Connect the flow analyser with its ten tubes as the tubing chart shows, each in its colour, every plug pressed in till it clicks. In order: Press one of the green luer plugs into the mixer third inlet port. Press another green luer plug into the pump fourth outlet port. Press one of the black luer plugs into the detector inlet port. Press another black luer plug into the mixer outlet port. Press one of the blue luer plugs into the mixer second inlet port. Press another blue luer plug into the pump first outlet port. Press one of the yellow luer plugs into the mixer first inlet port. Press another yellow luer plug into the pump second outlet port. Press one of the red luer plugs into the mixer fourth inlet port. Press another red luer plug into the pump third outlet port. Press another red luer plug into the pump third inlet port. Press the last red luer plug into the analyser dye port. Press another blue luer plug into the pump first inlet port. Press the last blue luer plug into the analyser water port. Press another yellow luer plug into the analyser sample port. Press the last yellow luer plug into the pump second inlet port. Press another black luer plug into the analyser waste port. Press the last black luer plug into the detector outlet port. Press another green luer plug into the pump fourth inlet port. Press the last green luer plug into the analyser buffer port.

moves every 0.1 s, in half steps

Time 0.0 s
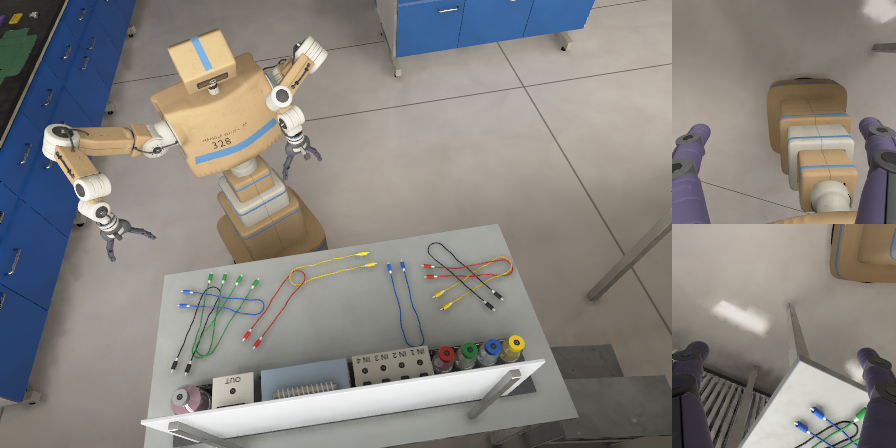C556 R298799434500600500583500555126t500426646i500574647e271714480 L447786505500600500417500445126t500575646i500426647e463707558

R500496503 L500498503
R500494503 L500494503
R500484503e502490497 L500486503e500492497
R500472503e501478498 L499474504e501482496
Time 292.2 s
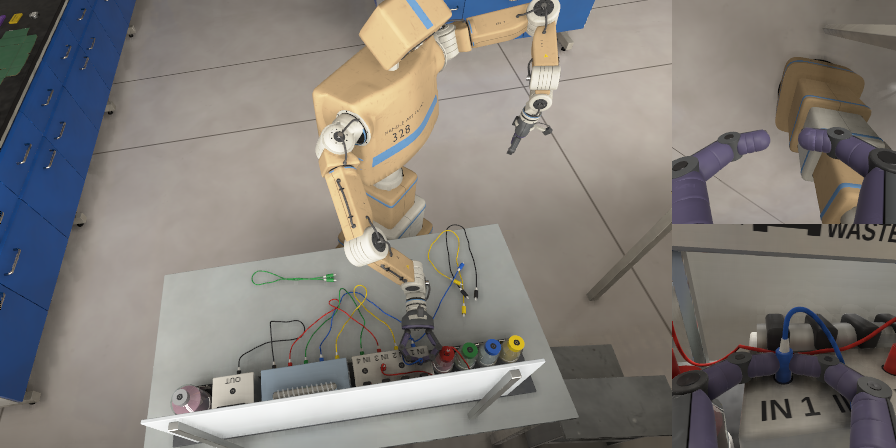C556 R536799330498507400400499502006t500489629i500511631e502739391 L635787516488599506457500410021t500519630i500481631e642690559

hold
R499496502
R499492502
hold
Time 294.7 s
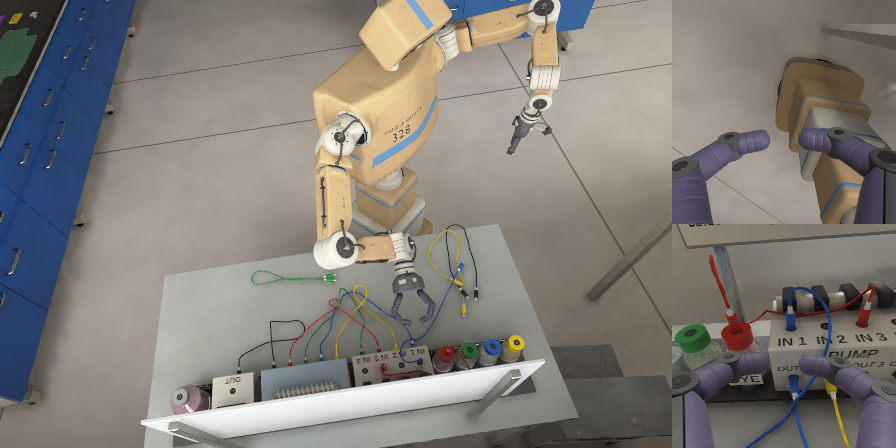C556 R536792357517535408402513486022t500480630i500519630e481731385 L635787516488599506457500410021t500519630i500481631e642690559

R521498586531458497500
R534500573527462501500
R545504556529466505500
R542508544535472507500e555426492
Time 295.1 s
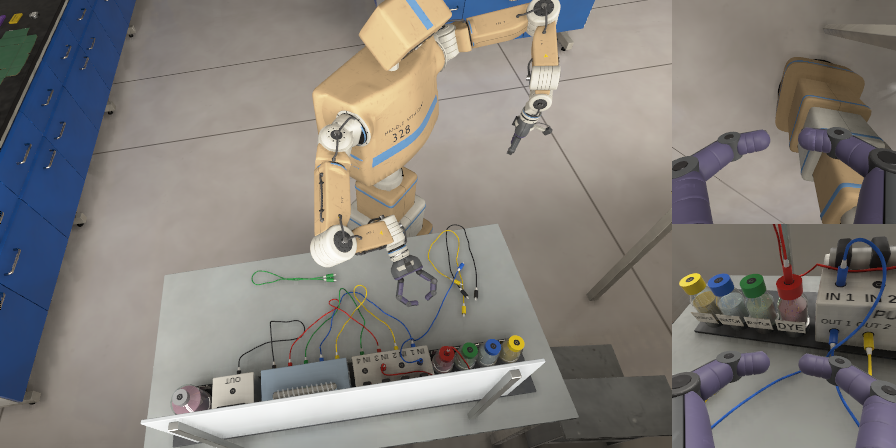C556 R544793373542554427409519463022t500481630i500519630e483721383 L635787516488599506457500410021t500519630i500481631e642690559

R524506527544486512500e515434491
R503504512552500516500e467462499
R485502509556514516500e470470496
R475502518559524516500e486468499
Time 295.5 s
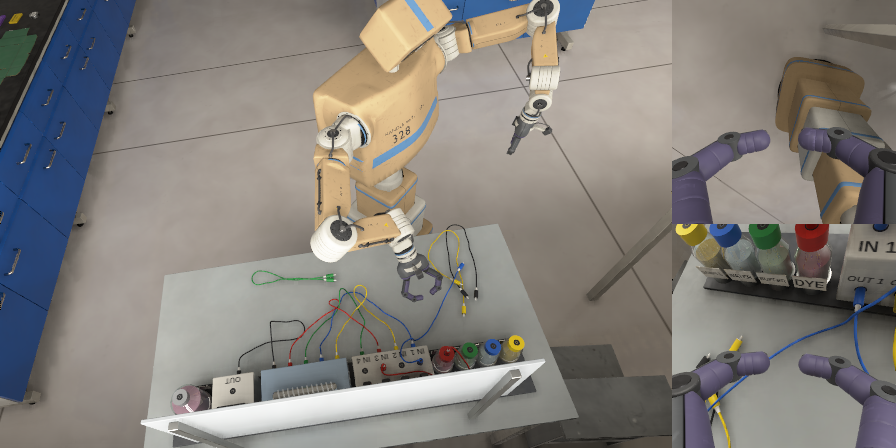C556 R546796378537579452408523468022t500481630i500519630e482711381 L635787516488599506457500410021t500519630i500481631e642690559

R476504543566530514500
R484510564567536512500
R500514577561544510500
R511520586555550511500
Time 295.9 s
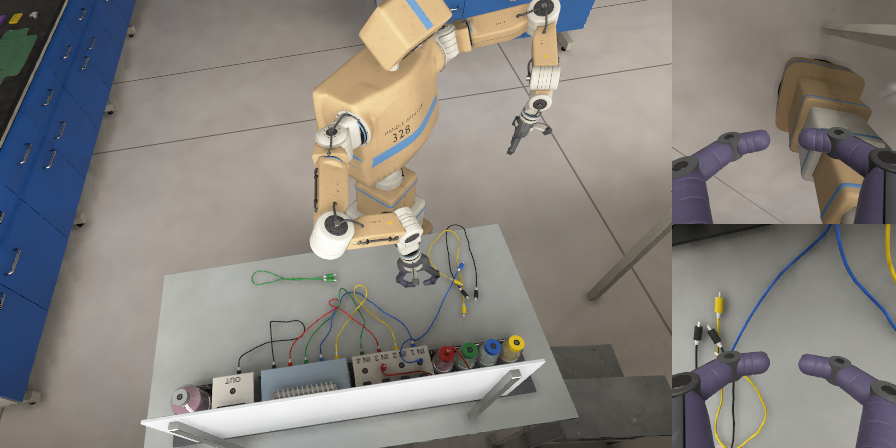C556 R542799391521597486403522505022t500481630i500519630e483708381 L635787516488599506457500410021t500519630i500481631e642690559

R522528594547548517500
R527530598539542521500
R525526584528528517500
R517516559515514510500
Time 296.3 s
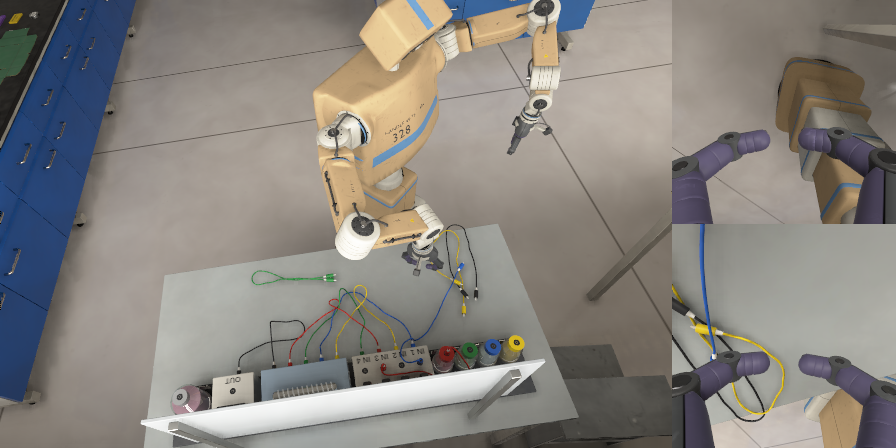C556 R547805411507599510407503538022t500481630i500519630e498712383 L635787516488599506457500410021t500519630i500481631e642690559

R507506533508506503500
Re513494503
hold
R498498499500500500500
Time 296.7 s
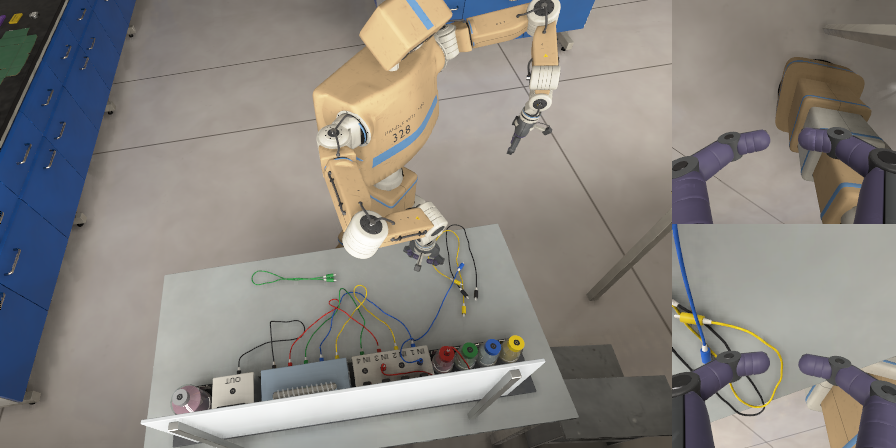C556 R548806415506599513409500540022t500481630i500519630e501712384 L635787516488599506457500410021t500519630i500481631e642690559

hold
B501502501
B507508501
B516518500
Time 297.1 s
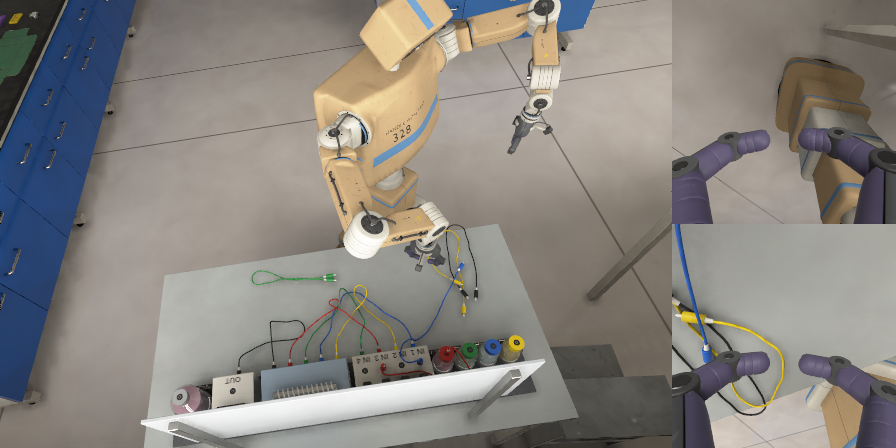C556 R549806415506599513408500540022t500481630i500519630e503712384 L636786516488599506457500410021t500519630i500481631e644690560

B525528499
B531535499
B535539500
B534538500
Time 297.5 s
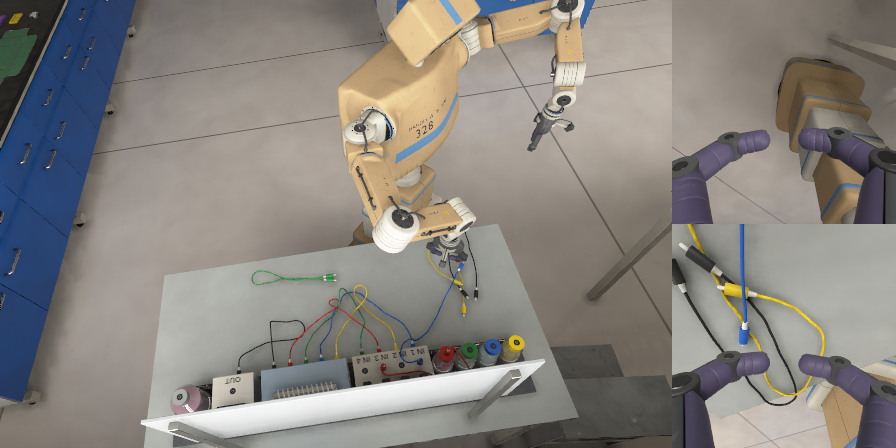C556 R569806418505599513409500540022t500481630i500519630e523712387 L656787519487599506457500410021t500519630i500481631e663690562

B531535499
B525528499
B515517500
hold
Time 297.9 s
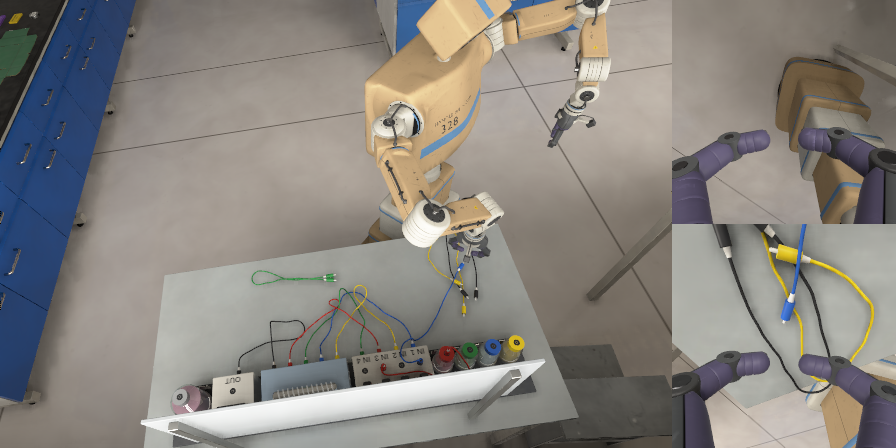C556 R585806421505599513409500541022t500481630i500519630e537712390 L672787522487599505457499410021t500519630i500481631e679690565

hold
hold
hold
hold
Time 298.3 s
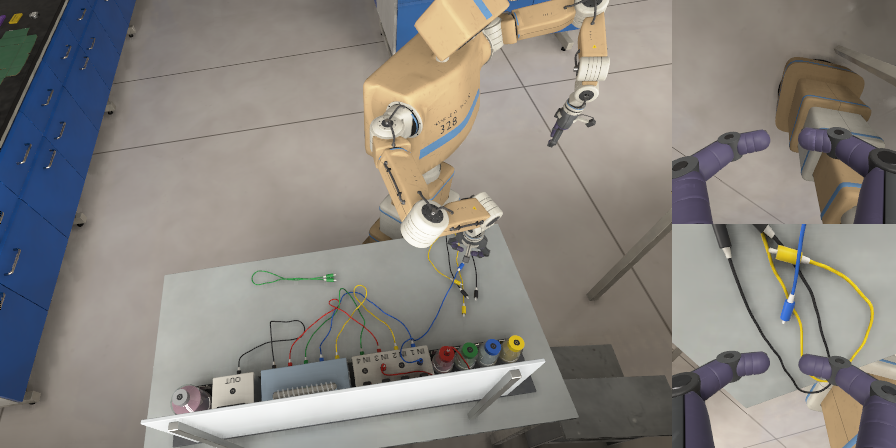C556 R584806420506599513409500541022t500481630i500519630e538712390 L671787522488599506457500410021t500519630i500481631e679690565

hold
hold
hold
hold
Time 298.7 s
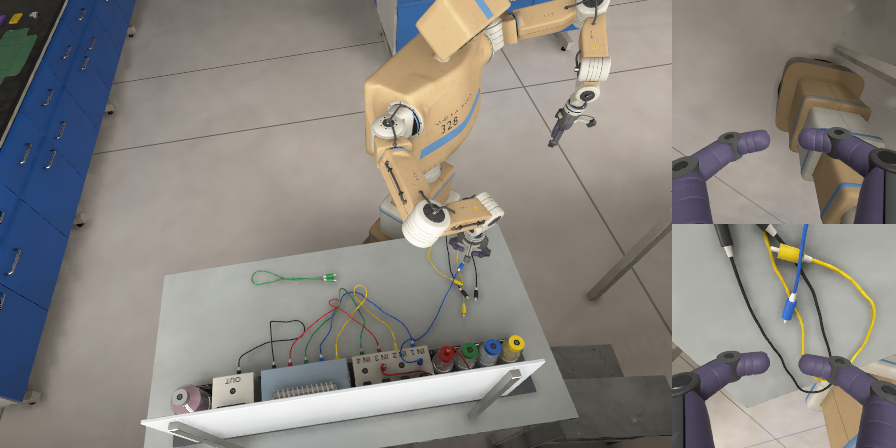C556 R584806421506599513409500541022t500481630i500519630e538712390 L672787522488599506457500410021t500519630i500481631e679690565

hold
R496518499495506503500
R491538495489514507500
R487554494481524511500
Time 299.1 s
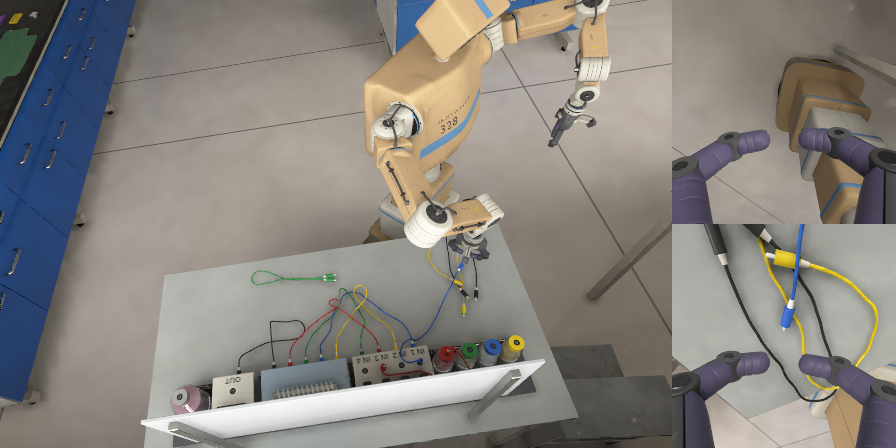C556 R584811420504600509411499545022t500481630i500519630e540715391 L671787522488599506457500410021t500519630i500481631e679690565

R487558494477528513500
R489552494483520509500
R491540495489512504500
R492530497
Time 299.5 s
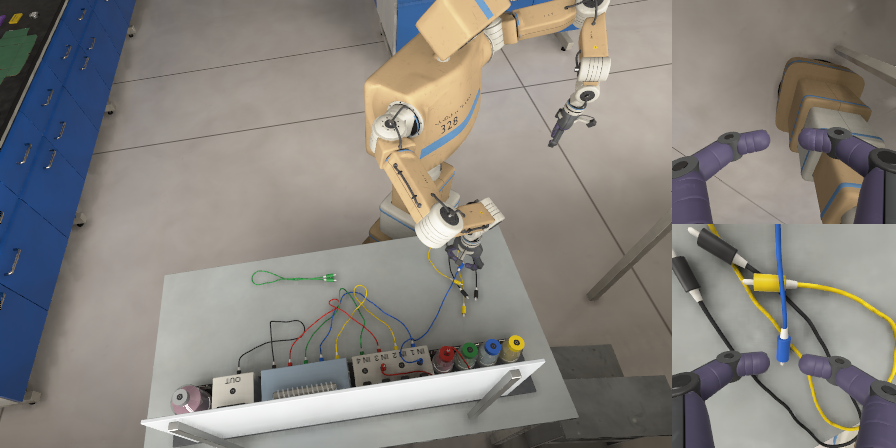C556 R581822418497600497419500558022t500481630i500519630e547722394 L672787522488599506457500410021t500519630i500481631e679690565

R496526499
R497524500
R497522500
R497512500
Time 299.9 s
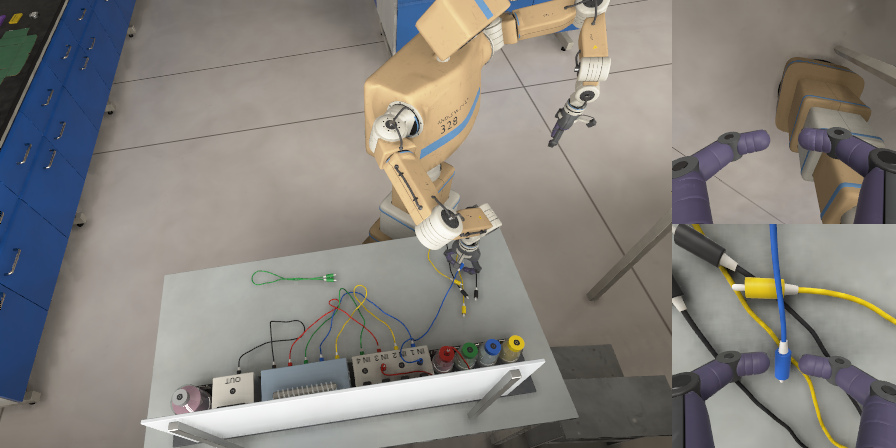C556 R581828418497600496419500559022t500481630i500519630e548726395 L672787522488599506457500410021t500519630i500481631e679690565

hold
R498498503
hold
hold
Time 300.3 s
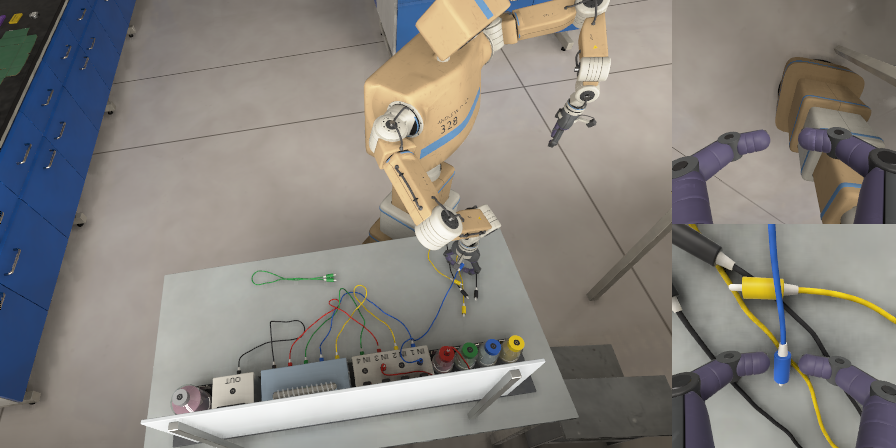C556 R581829418497600496419500559022t500481630i500519630e548726395 L672787522488599506457500410021t500519630i500481631e679690565

hold
R497498500
hold
hold
R497496500
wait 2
Rt500504500i500495500
hold
Rt500504500
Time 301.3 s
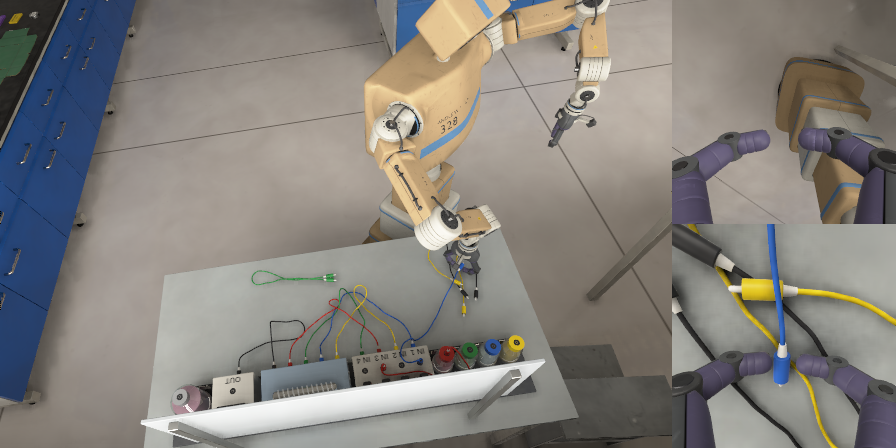C556 R581828418497600496419500559016t500483630i500516630e547726395 L672787522488599506457500410021t500519630i500481631e679690565

Rt500503500i500495500
Rt500503499i500495500
Rt500503499i500495500
Rt500499500i500499500
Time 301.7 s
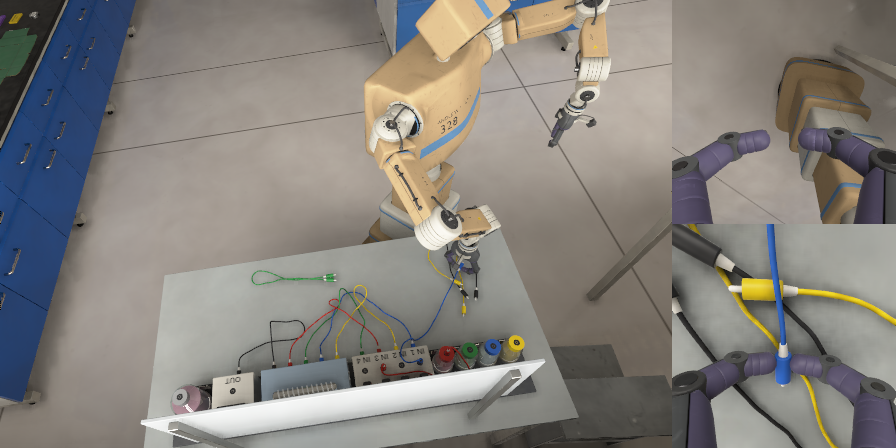C556 R581828418497600496419500559009t500486630i500512631e547726395 L672787522488599506457500410021t500519630i500481631e679690565

Rt500506496i500488493
Rt500514490i500478483
Rt500520485i500472476
Rt500518487i500474478
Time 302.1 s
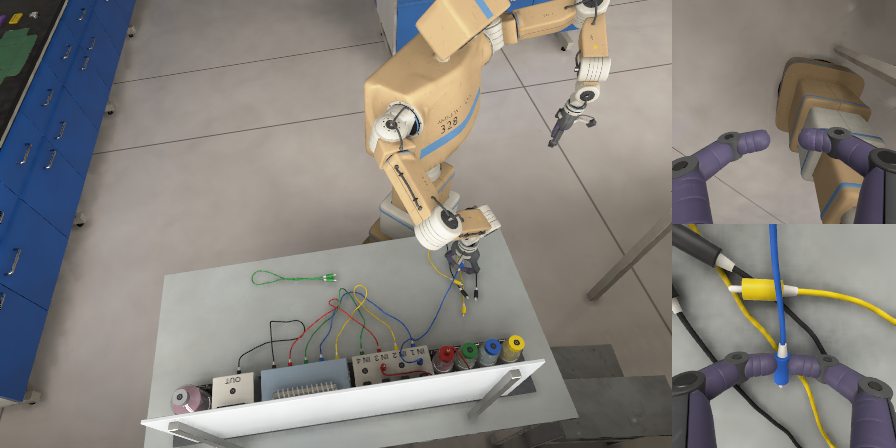C556 R581828418497600496419500559007t500487629i500510630e547726395 L672787522488599506457500410021t500519630i500481631e679690565

Rt500520486i500472477
Rt500520487
Ri500471477
Ri500471476
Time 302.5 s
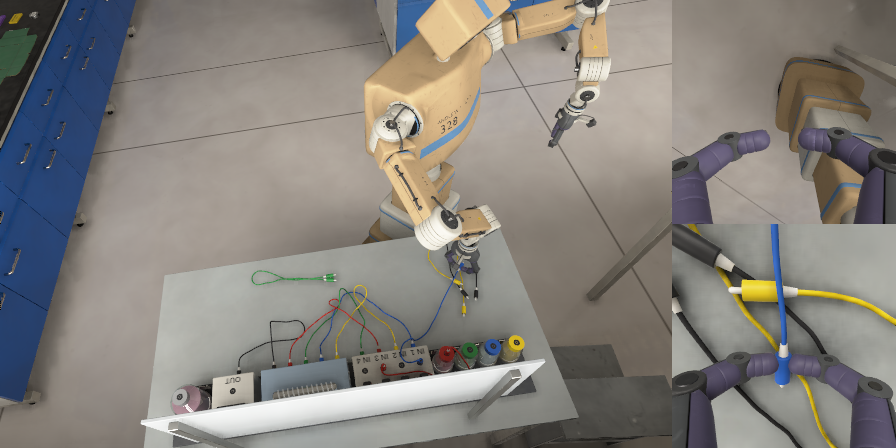C556 R581828418498600496419500559007t500488629i500511630e547726395 L672787522488599506457500410021t500519630i500481631e679690565

hold
hold
R497470500
R498440499498498499500
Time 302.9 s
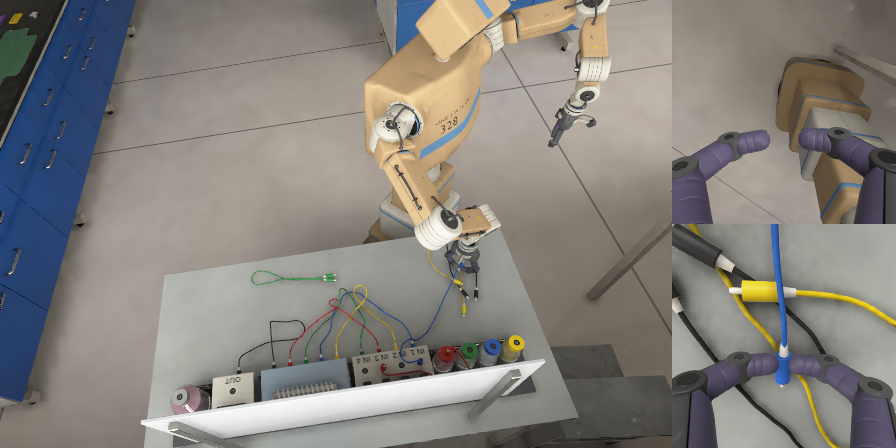C556 R581826418498600496419500559006t500488630i500511631e547725395 L672787522488599506457500410021t500519630i500481631e679690565

R499410489494486488500
R498392473487474474500e440428470
R496396451475462464500e414432470
R498410432463456460500
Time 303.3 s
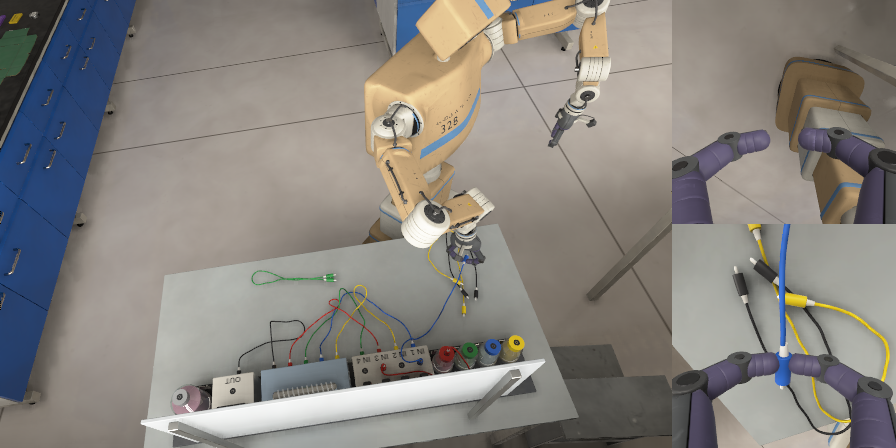C556 R581806411516598487412520542006t500488630i500511630e535711389 L672787522487599506457500410021t500519630i500481631e679690565

R500432423452460464500
R502446417442466469500
R505456417432474479500
R503462423430482488500
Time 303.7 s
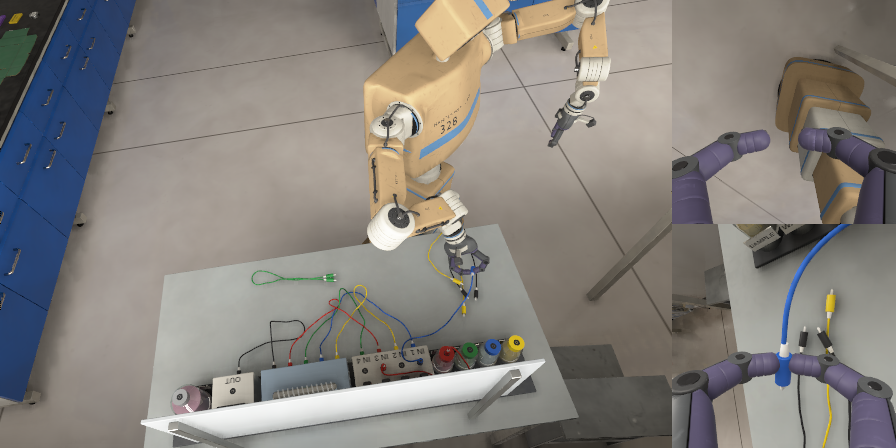C556 R583793393543580458413549504006t500489629i500511630e517711388 L671787522488599506457500410021t500519630i500481631e679690565

R501472444445490495500
R497482465464498500500
R500488477475500503500e534518499
R502488481479500504500t500518487i500470475e536542503
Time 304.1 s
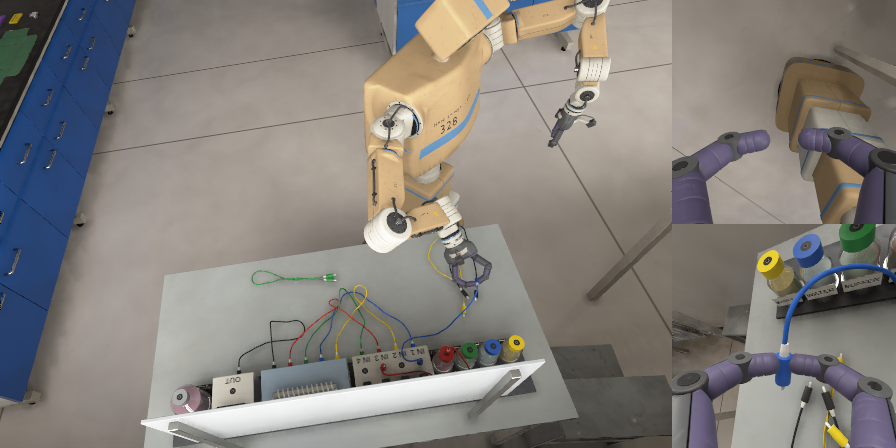C556 R583789383546564439414548485006t500489629i500511630e517715388 L671787522488599506457500410021t500519630i500481631e679690565

R507488485479500501500e508580512
R501488480478502503500e479594519
R494490475476502504500e479564519
R499484463467506509500e480548515
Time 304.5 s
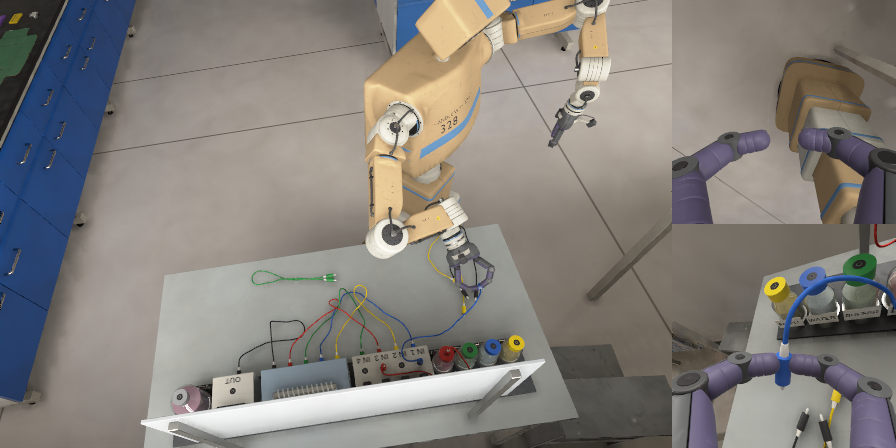C556 R584786378545555430412543478005t500489629i500511630e515730391 L671787522488599506457500410021t500519630i500481631e679690565

R507474447453510517500
R504472431446516523500
R508478422445520528500
R513488413451522530500e586504502
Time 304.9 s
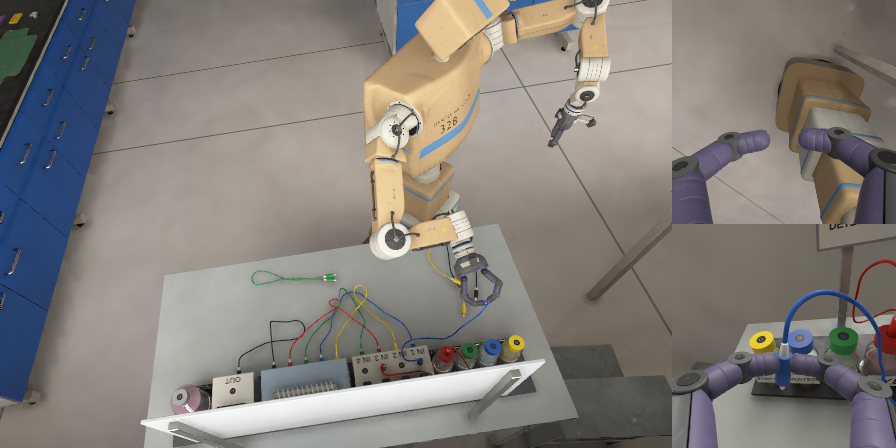C556 R585782362528531409405519477005t500489629i500511630e520738394 L671787522488599506457500410021t500519630i500481631e679690565

R514502412460522527500e597482501
R512510415470518522500e601466501
R509516431e589454504
R505520445496504502500e575458506
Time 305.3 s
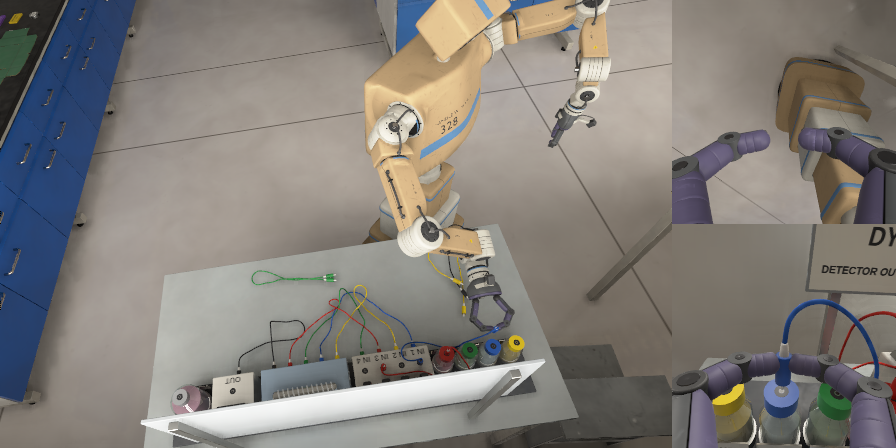C556 R588784345514514402401500486005t500489629i500511630e539732394 L672787521488599506457500410021t500519630i500481631e679690565

R501526467
R500526484
R498514496
Ri500470474
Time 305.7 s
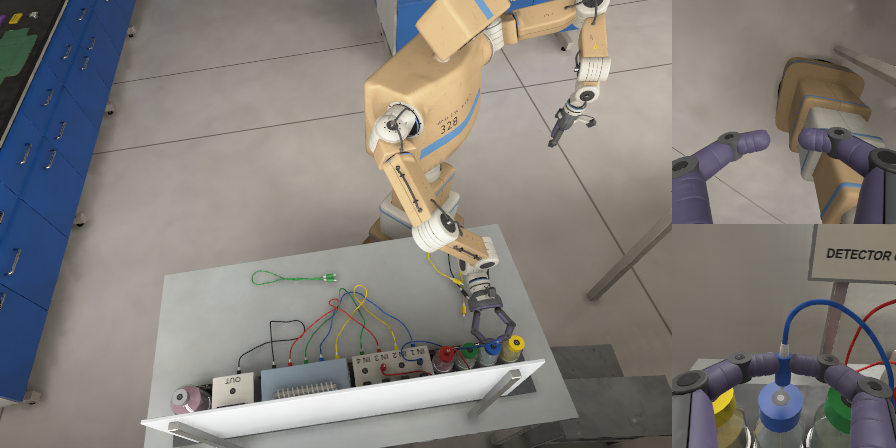C556 R588790340513514402401500487006t500489629i500511631e546730396 L671787522488599506457500410021t500519630i500481631e679690565

hold
R499496502
R499498502496500499500
R500504503486500499500
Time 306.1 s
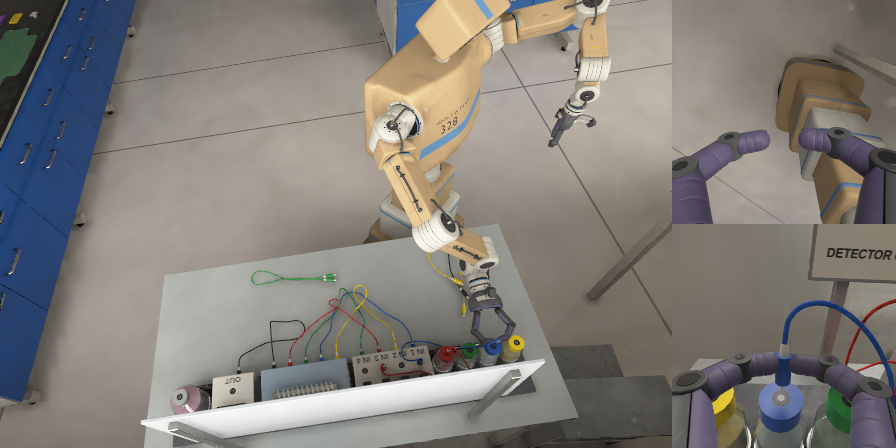C556 R588790340513513402401500487006t500489629i500511630e546730396 L671787522488599506457500410021t500519630i500481631e679690565

R499508504478500498500
R501508506
R499508504
R496506502
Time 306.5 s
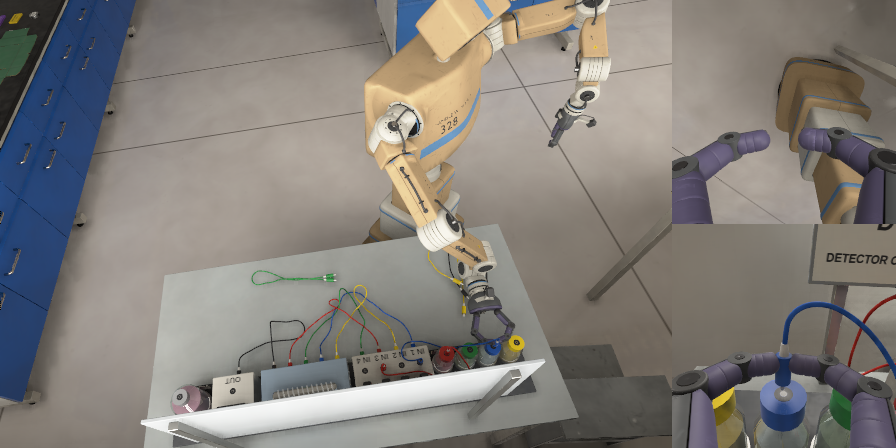C556 R589792340513503401401500487006t500489629i500511630e550735400 L672787522488599506457500410021t500519630i500481631e679690565

R498506503
R498506503
R498508503
R498512503
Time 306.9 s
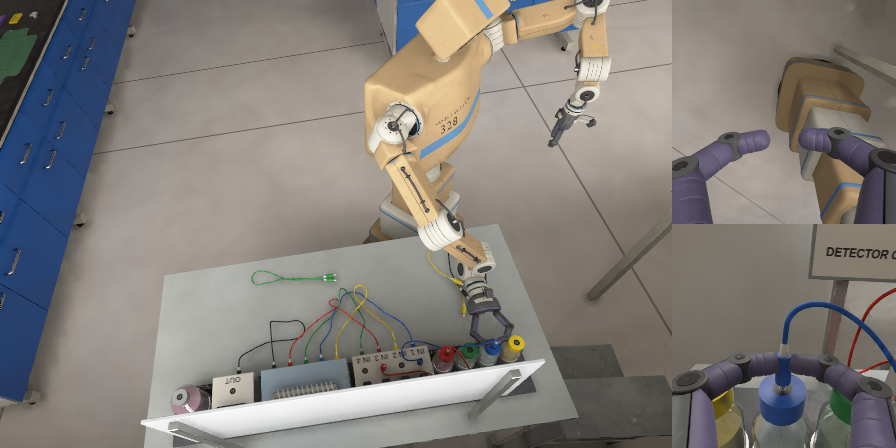C556 R588793340513503401401500487006t500489629i500511630e551736400 L671787522488599506457500410021t500519630i500481631e679690565

R498516503t500517488i500470473
R498522503
R498522503
R499514502
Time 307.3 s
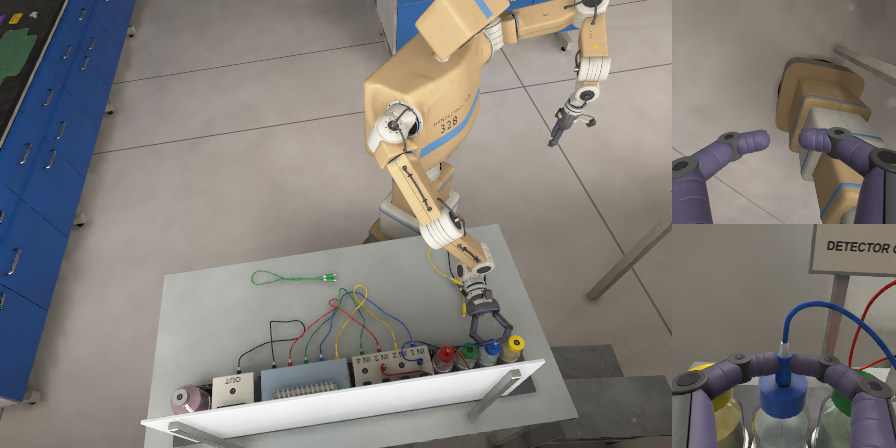C556 R588795340513502401401500487006t500489629i500511630e552738402 L672787522488599505457500410021t500519630i500481631e679690565

R498512503t500518486i500471476
R498508503
R498504503
hold
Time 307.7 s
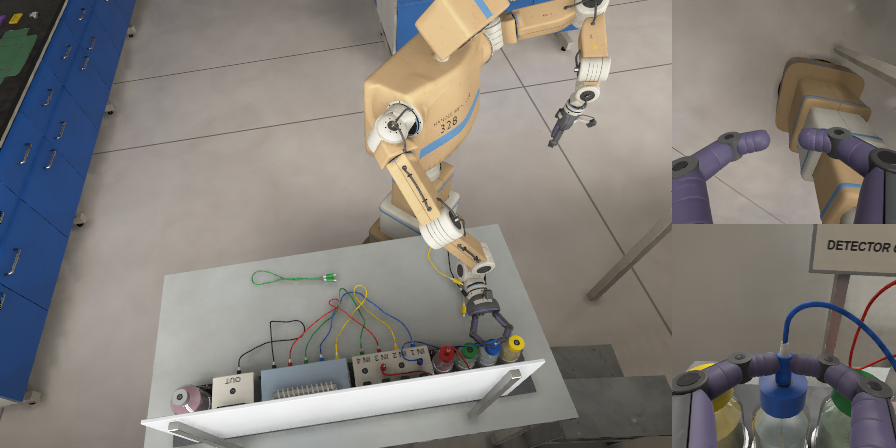C556 R588795340513503401401500487006t500489629i500511630e552738402 L672787522488599506457500410021t500519630i500481631e679690565

R498504503500500500500
hold
hold
R498498503
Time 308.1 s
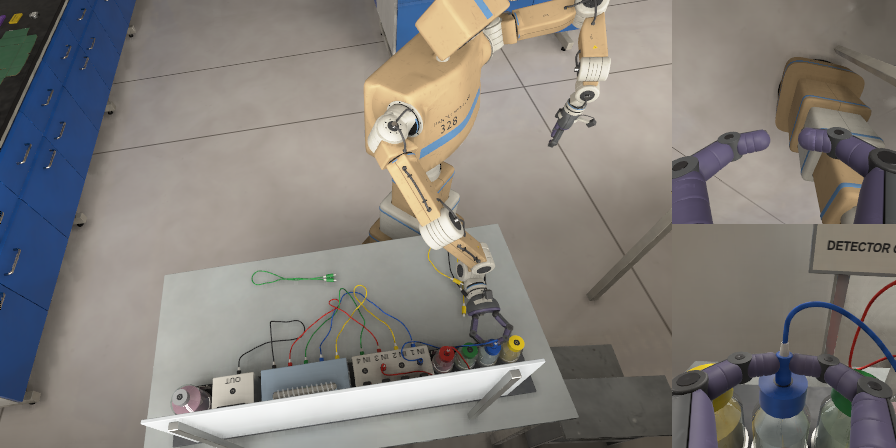C556 R588795340513503401401500487006t500489629i500511630e552738402 L672787522488599506457500410021t500519630i500481631e679690565

R498492503
R499490502
hold
hold
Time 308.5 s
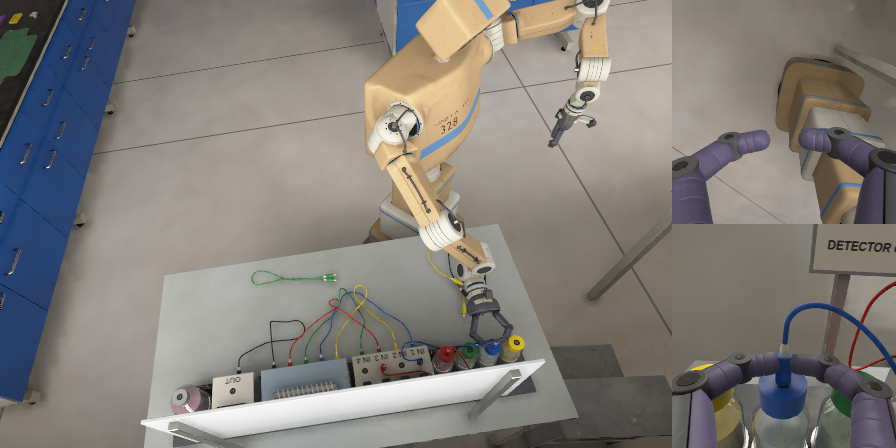C556 R588795340513504401401500487006t500489629i500511630e551737401 L671787521488599506457500410021t500519630i500481631e679690565

hold
R498494503t500510494i500483490
R498498503t500499500i500499500
Rt500498500i500502500
Rt500496500i500504500
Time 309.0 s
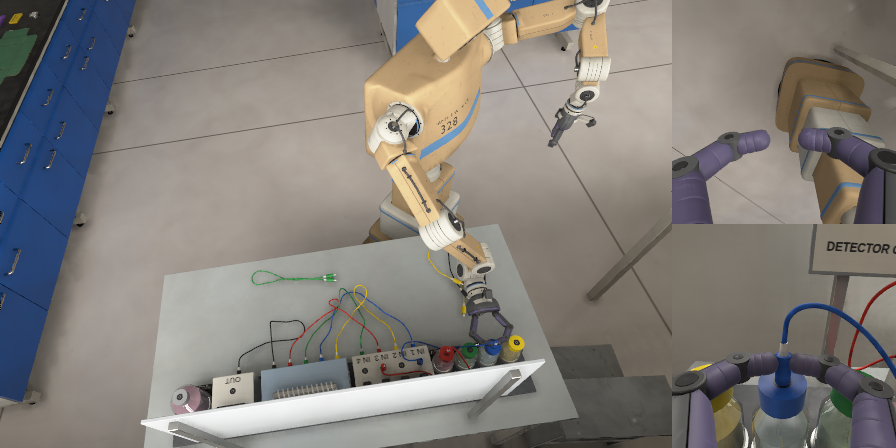C556 R588795340513503401401500487009t500487630i500512631e551738401 L671787522488599506457500410021t500519630i500481631e679690565

Rt500493500i500508500
Rt500492500i500508500
Rt500496500i500505500
R498498506
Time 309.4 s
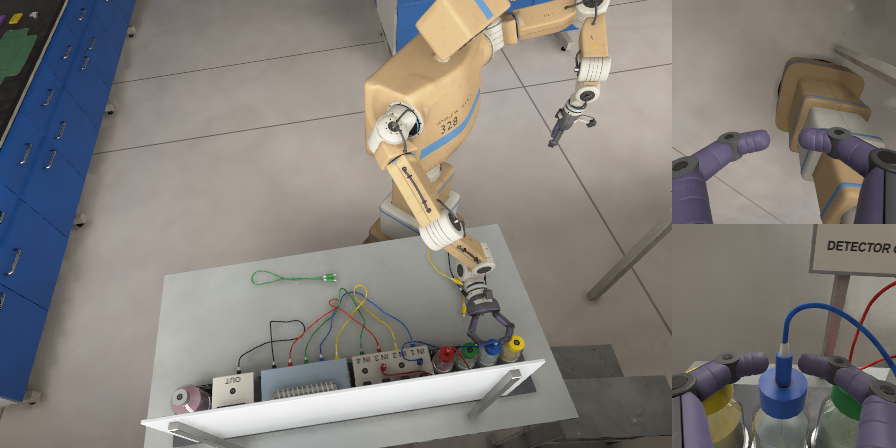C556 R588795340513503401401500487024t500479630i500519631e551737401 L672787522488599506457500410021t500519630i500481631e679690565

R494492523
R492484545
R489482555
R491484557501500498500
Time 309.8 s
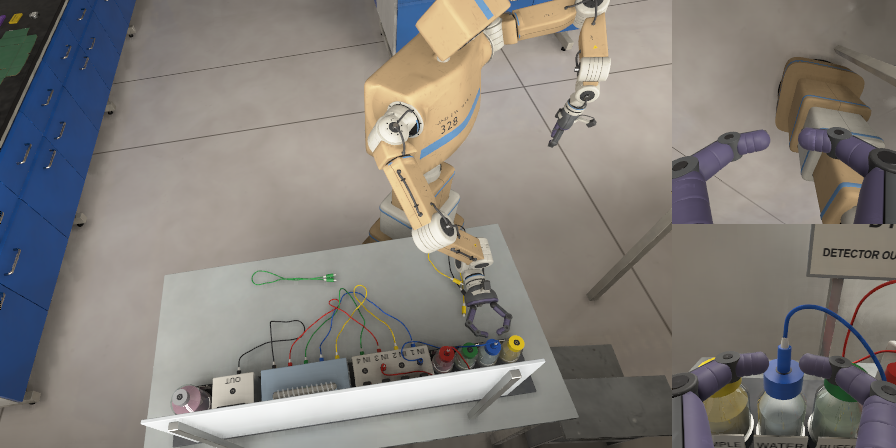C556 R587793348513504401401500487023t500480630i500520631e546740400 L671787522488599506457500410021t500519630i500481631e679690565

R490480561509496489500
R487476561520492478500
R491480549533490465500
R495488535543488452500
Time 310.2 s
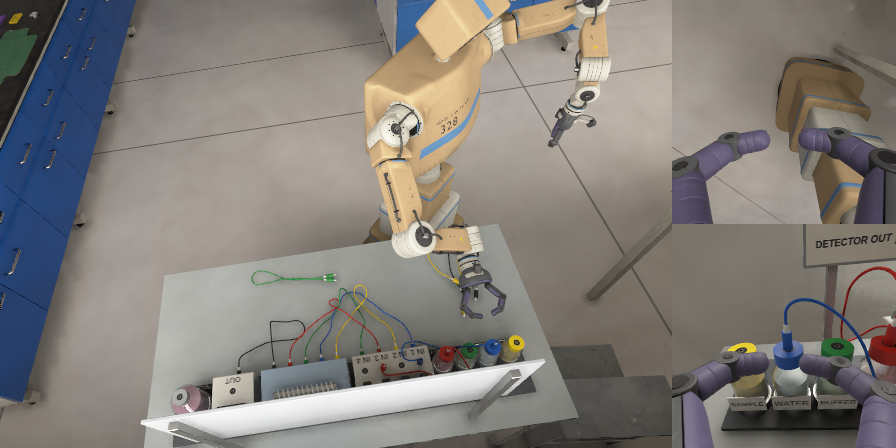C556 R586790359519517403403517484023t500480630i500520631e532741396 L671787522488599506457500410021t500519630i500481631e679690565

R499492530546490445500
R496494530548496443500
R492492529546504442500
R486490530546512439500
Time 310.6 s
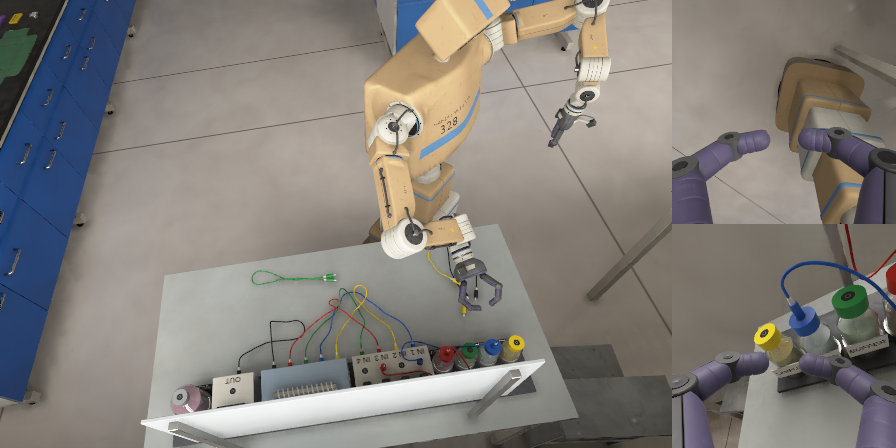C556 R586789366534537414420560494023t500480630i500520631e525729391 L672787522488599506457500410021t500519630i500481631e679690565

R488496528546518442500
R490504525547520448500
R493510522547524451500
R495514519550528453500
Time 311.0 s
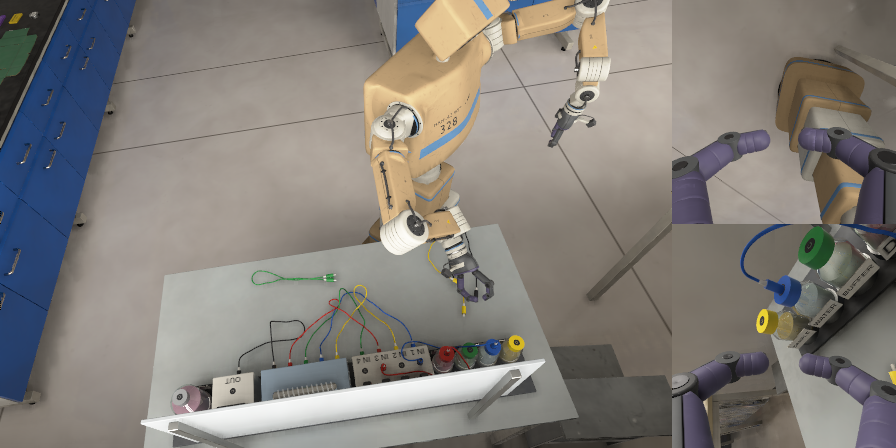C556 R584791371541550424452583529023t500480630i500520631e526717388 L671787522488599506457500410021t500519630i500481631e679690565

R493518512552534457500
R491518508551536462500e455474495
R493520509551538464500e423524497
R493516505552542467500e435536502
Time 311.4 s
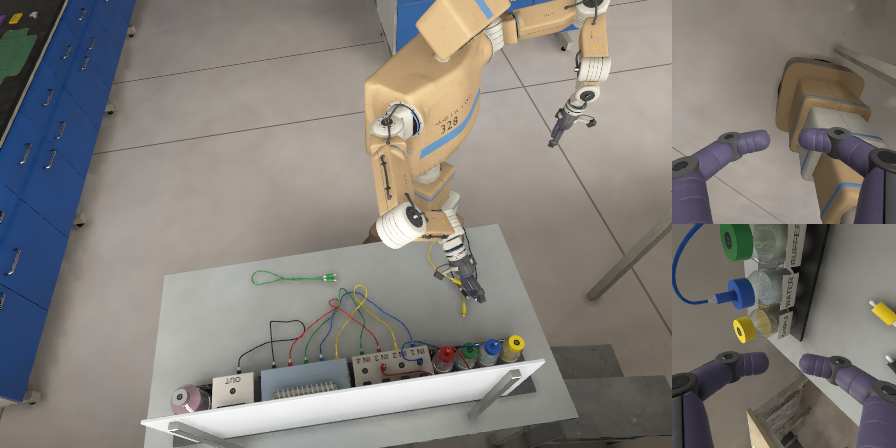C556 R583796374539565435491573568023t500480630i500520631e521711388 L671787522488599506457500410021t500519630i500481631e679690565

R493516502551548474500e474524500
R496516505549550477500e503504500
R496518505545554482500e518500499
R496518505544558484500e520502498
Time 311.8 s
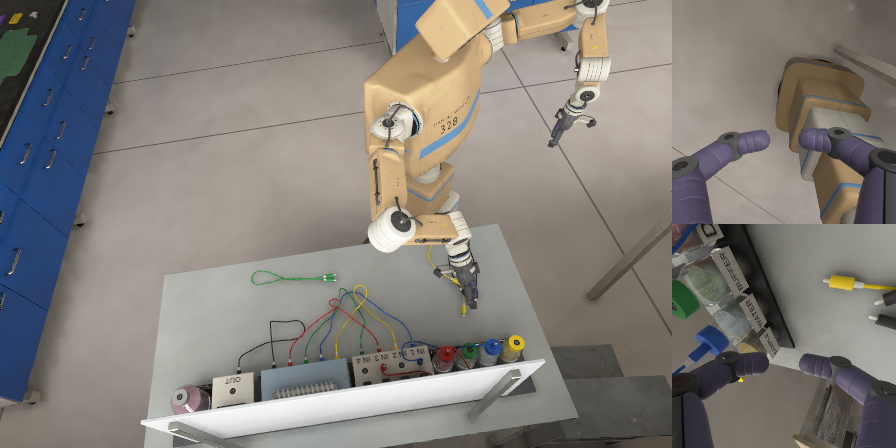C556 R582801375530581449532542585023t500480630i500520631e518714388 L671787521488599506457500410021t500519630i500481631e679690565

R493518505541560487500e526502503
R496516505537562489500
R496518505536566490500
R495520503532566492500
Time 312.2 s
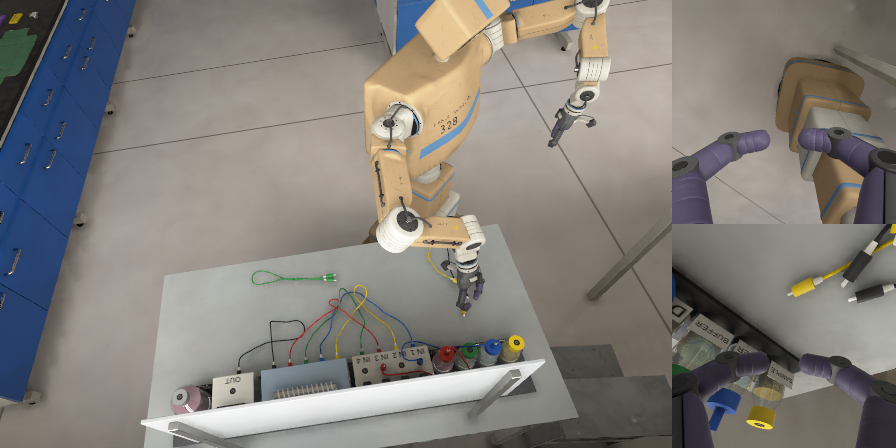C556 R580806376517591463572514568023t500480630i500520631e523715388 L671787522488599506457500410021t500519630i500481631e679690565

R493520505528566494500
R495520506527568496500e537506504
R495522506524570496500e537504504
R496524505520570498500
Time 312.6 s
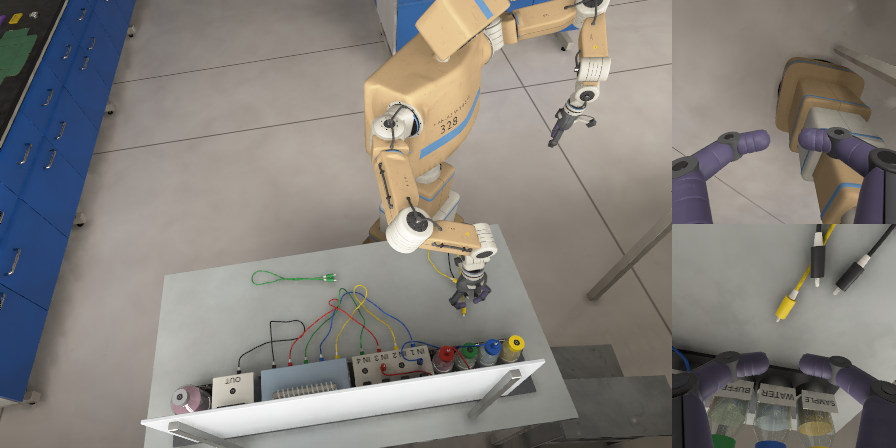C556 R579811377505597477597501525023t500480630i500520631e529716389 L671787522488599506457500410021t500519630i500481631e679690565

R495526506518562499500
R495522506513552500500
R493512505507530501500
R498502503503510500500
